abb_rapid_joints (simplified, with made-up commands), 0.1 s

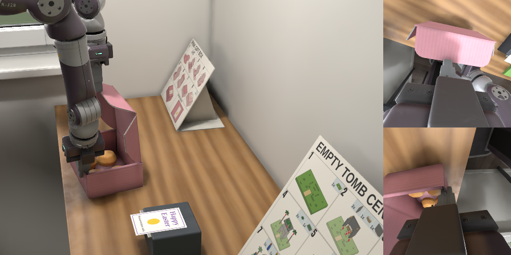R joints -7 28 60 86 78 20 16, 350 -76 917, -2 34 -94, -100 -8 0, 2. L joints -26 27 12 102 0 38 31, 418 11 1110, 0 0 -100, 8 -100 0, 0. Torso joints 860. Base. Camera 174 -1297 1673, 32 83 -46, 93 -36 1
T_ROB_R: MoveAbsJ [-7.3,28.1,60.0,86.2,78.2,20.4,15.6], v10, fine, tool0;
T_ROB_R: g_MoveTo 2.4;
T_ROB_L: MoveAbsJ [-26.5,27.4,12.2,101.9,0.0,38.2,31.0], v10, fine, tool0;
T_ROB_L: g_MoveTo 0.0;
Set_torso [859.6];
Set_base [0.0,0.0,0.0];

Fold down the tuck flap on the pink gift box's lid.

T_ROB_R: MoveAbsJ [-7.2,28.2,59.9,86.3,78.1,20.5,15.7], v10, fine, tool0;
T_ROB_R: g_MoveTo 0.0;
T_ROB_L: MoveAbsJ [-26.2,29.6,13.1,100.8,-0.2,36.0,30.9], v100, fine, tool0;
T_ROB_L: g_MoveTo 0.3;
Set_base [0.1,0.0,0.0];
